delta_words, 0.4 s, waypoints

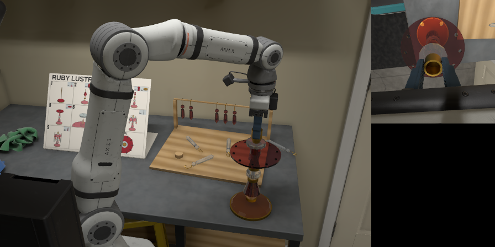R 187 514 872, -1 100 1, 23 -1 97, 28. Camera 1607, -1 49 87, 100 2 0

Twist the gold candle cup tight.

R up 1 near 1 cw 19 close 28
